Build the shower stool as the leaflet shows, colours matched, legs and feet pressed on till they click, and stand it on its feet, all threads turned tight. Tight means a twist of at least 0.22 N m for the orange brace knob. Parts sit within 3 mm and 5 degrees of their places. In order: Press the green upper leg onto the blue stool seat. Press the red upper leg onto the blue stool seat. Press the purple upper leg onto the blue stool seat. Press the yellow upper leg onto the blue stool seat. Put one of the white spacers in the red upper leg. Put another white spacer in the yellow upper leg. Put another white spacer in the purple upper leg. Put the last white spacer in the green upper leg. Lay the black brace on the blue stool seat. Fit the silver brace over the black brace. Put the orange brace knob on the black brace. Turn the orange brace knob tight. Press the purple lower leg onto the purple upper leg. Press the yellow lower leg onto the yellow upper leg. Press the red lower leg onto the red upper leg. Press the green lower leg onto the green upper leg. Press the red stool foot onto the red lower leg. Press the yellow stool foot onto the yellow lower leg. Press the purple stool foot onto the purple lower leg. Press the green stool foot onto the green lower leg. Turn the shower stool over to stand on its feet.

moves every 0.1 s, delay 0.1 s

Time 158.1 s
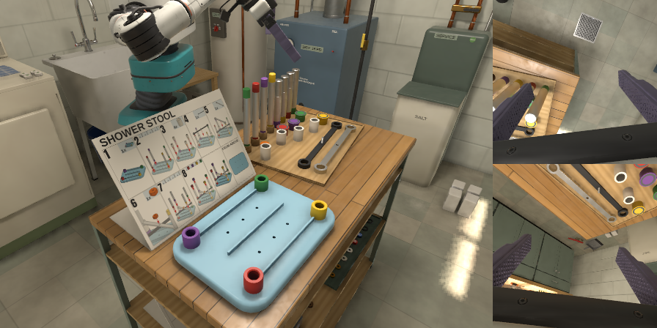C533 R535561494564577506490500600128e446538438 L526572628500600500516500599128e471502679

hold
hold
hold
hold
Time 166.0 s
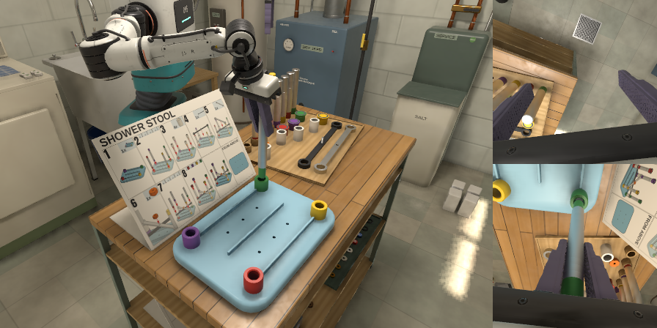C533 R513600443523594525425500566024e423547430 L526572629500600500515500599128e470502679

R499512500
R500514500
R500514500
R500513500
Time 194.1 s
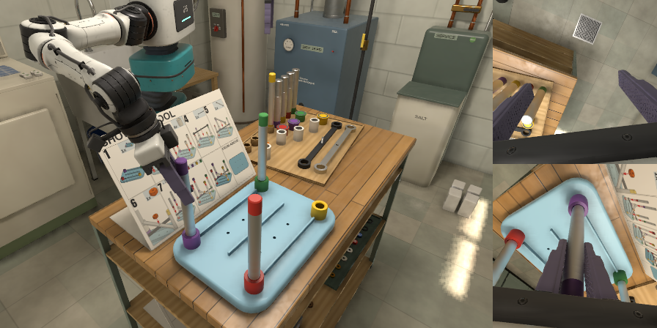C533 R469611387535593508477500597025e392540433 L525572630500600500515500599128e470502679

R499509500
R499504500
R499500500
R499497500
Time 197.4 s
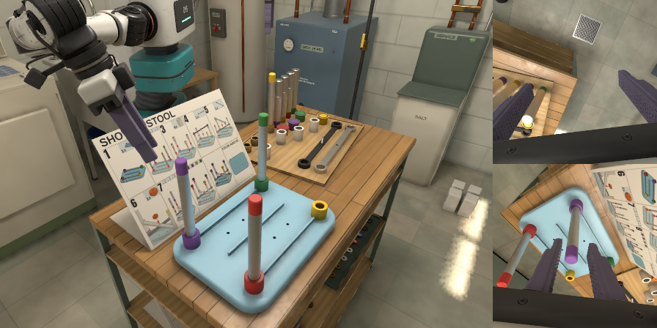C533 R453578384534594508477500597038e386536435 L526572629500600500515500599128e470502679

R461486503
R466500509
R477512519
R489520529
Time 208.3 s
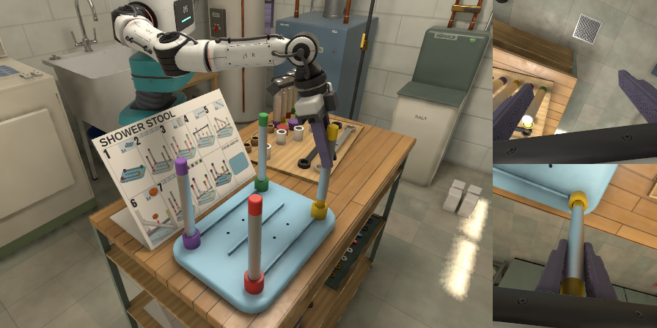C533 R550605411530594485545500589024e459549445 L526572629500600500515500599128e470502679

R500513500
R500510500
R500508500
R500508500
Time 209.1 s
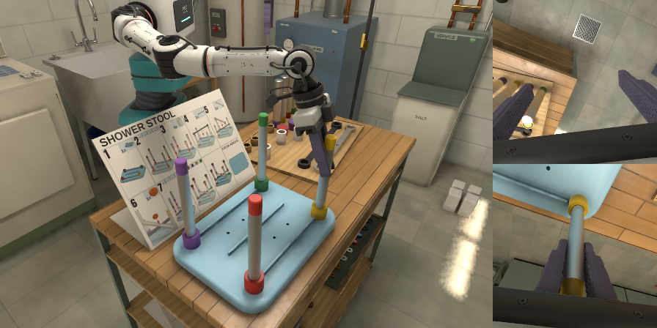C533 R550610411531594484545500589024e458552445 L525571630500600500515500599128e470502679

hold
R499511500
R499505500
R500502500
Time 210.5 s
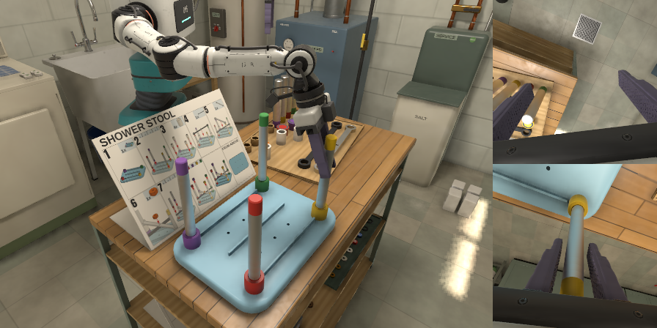C533 R550610411531594485545500589038e458551444 L526571629500600500515500599128e470502679

hold
hold
R497492501
R494483503500500500521
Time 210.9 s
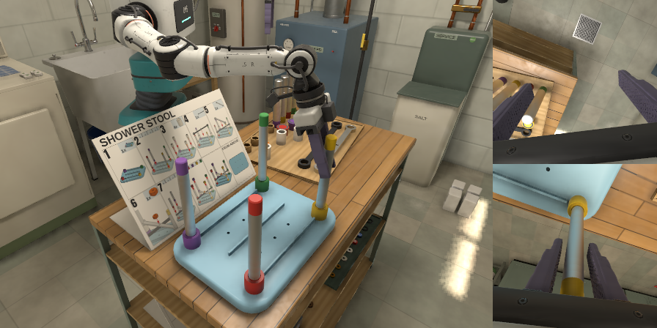C533 R550610411530594485545500589038e458551445 L526572629500600500515500599128e470502679

R490471504
R487461507500502500500
R484455509499505499500
R482453511499508498500
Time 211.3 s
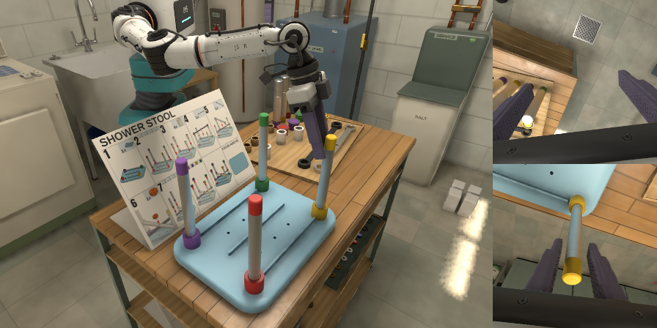C533 R545596413531594484547500588042e453548441 L526572629500600500515500599128e470502679

R480454514499511498500
R478456518499512498500e485485493
R477462525499512498500
R476470532499512499500
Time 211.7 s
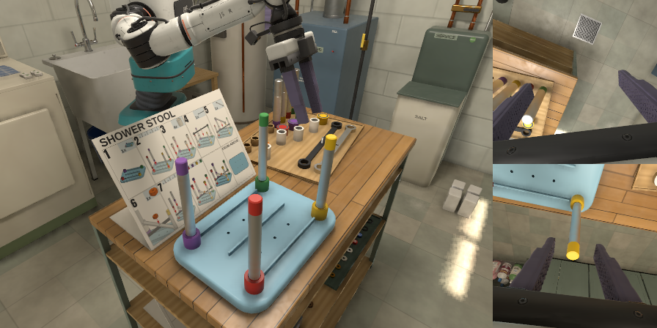C533 R536576420532592476560500580059e446542437 L526571629500600500515500599128e470502679

R477484538498512499500
R479499543498512499500
R484513545499513499500
R490522545499513499500
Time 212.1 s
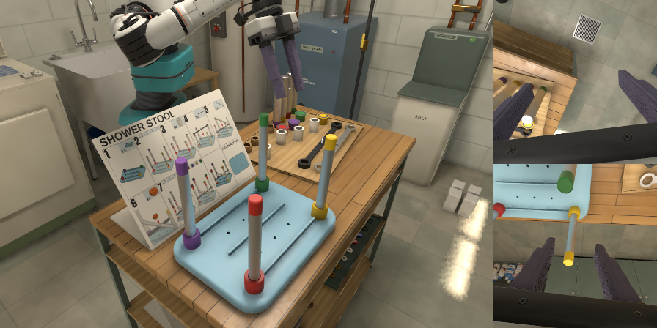C533 R527571437529590468574500567059e442541436 L525572629500600500515500599128e470502679

R497527545498512499500
R501530544498512499500e524506512
R503533542498512499500e526499515
R503534540498512499500e526495516
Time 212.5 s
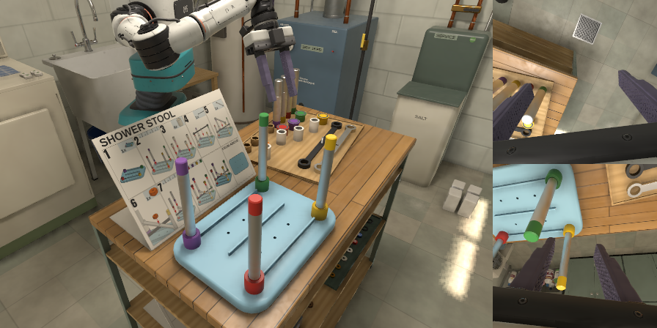C533 R526582456525588459586500552059e450544439 L526572629500600500515500599128e470502679

R501536537498512499500e528497519
R499538536498512499500e527495521
R496540534498512499500e527496523
R493540532498512499500e527500526
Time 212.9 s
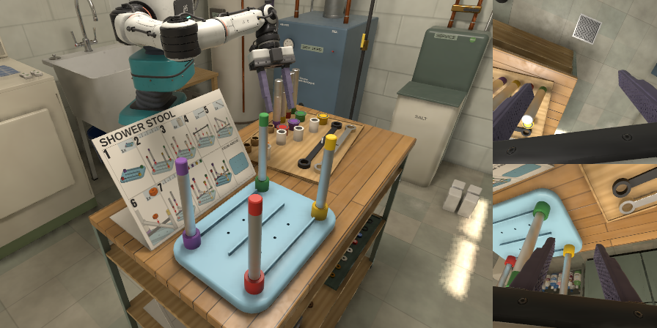C533 R526599473518586451594501535059e463542447 L525572629500600500515500599128e470502679

R491540532498512499500e526501527
R489540531498512499500e526507530
R488541531498512499500e523515530
R487542530498511499500
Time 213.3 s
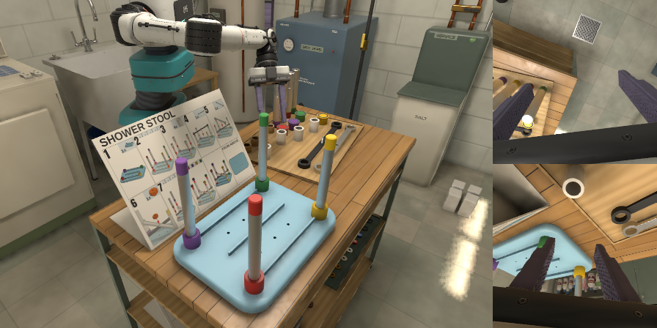C533 R522616486509583445599500517059e475543460 L525571629500600500515500599128e470502679

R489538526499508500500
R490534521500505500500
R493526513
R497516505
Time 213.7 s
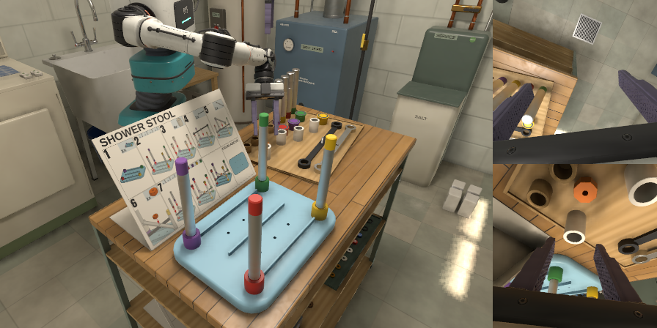C533 R517633497503582443600500506059e481553471 L526571629500600500515500599128e470502679

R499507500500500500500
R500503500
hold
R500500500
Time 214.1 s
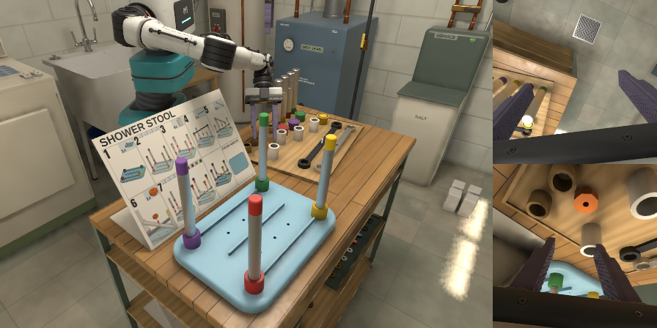C533 R517636497503582443600500506059e482556473 L526572629500600500515500599128e470502679

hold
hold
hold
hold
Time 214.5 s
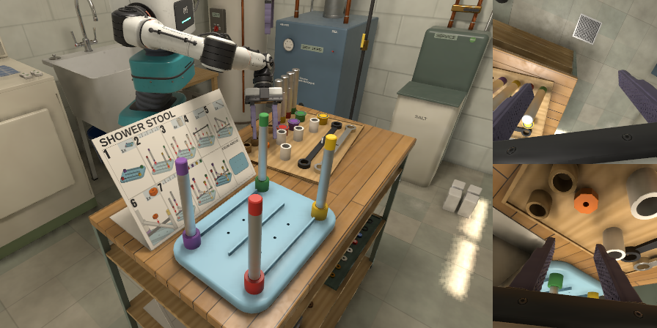C533 R517636497503582443600500506059e482556473 L526572629500600500515500599128e470503679

R506497501500498500500
R512493503500495499500
R521492504500491499500
R527493504500487500500e504489506
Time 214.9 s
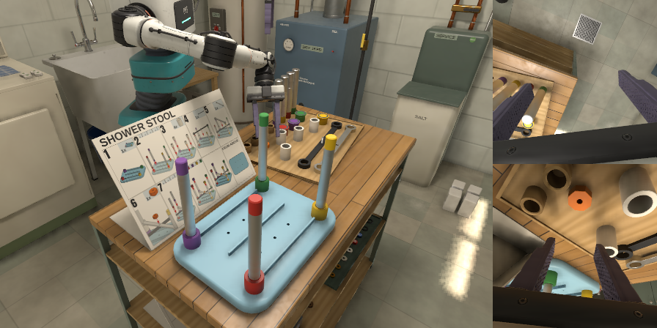C533 R520634498507582443599499511059e482555473 L526572629500600500515500599128e470503679

R528498500500486500500
R525504498500488500500
R517508495500492500500
R509508495500495500500
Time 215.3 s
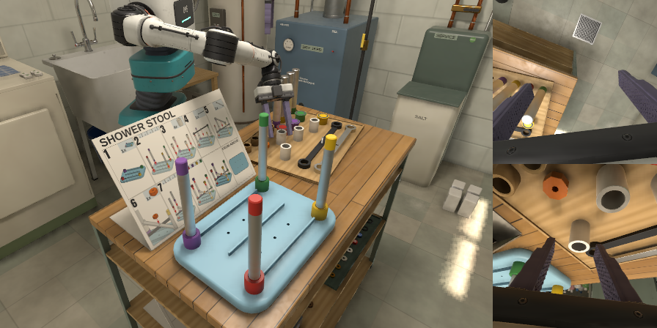C533 R532634498517582445596500529059e483552475 L526572629500600500515500599128e470502679

R503505497
hold
R500500500
hold
R500501499
R502507496
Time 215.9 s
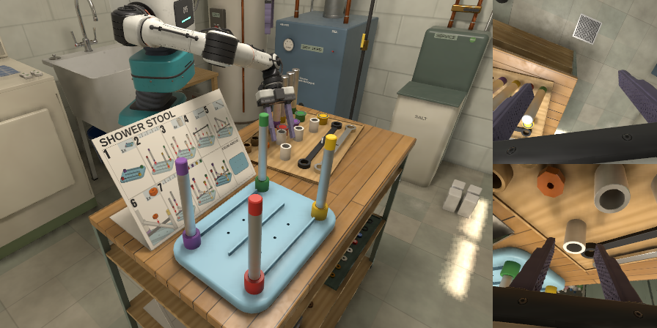C533 R533636497518582446595500532059e483553474 L526572629500600500515500599128e470502679

R503514492
R504519489501501499500
R505520487
R504519487
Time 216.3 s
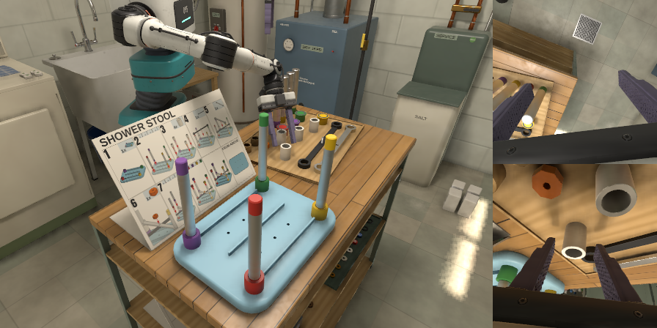C533 R534641494518582446595499531059e482556473 L526572629500600500515500599128e470502679

R503515490
R502508495
R501502499
hold
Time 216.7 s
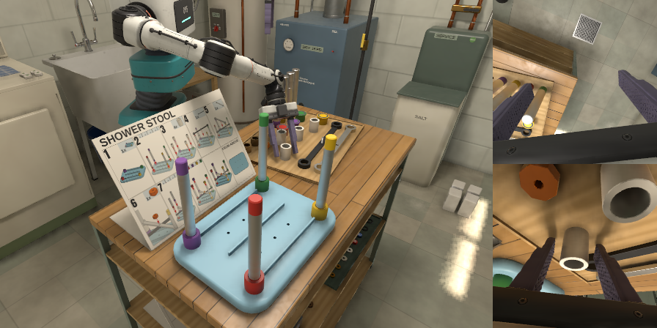C533 R536647489518582446595499531059e481560473 L526572629500600500515500599128e470502679

R500500500500500500460
R500500500500500500460
R500500500500500500460
R500500500500500500460
R500500500500500500490
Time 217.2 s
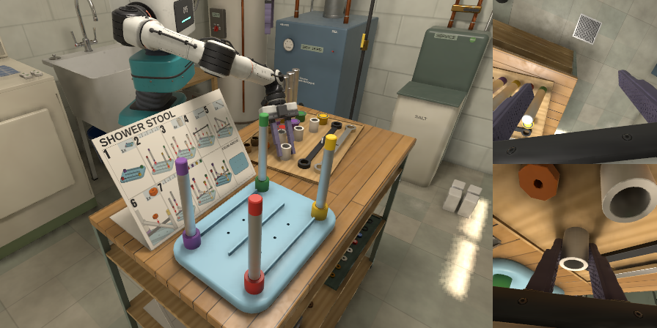C533 R536647489518582446595499531036e481559473 L526572629500600500515500599128e470502679

R500500500500500500490
R500500500500500500490e501496501
hold
hold
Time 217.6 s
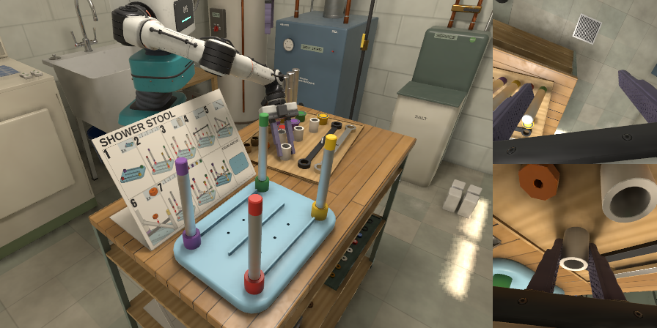C533 R536647489518582446595499531036e481559473 L526571629500600500515500599128e470502679

R500500500
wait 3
R500493500
R500486498
R500481489
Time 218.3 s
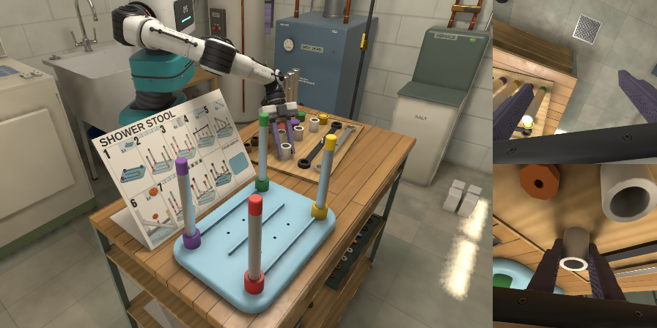C533 R536646489519582446595499531036e481558473 L526572629500600500515500599128e470502679

R500478479
R499472468
R498468460e483478471
R498467456500501501500e480478471
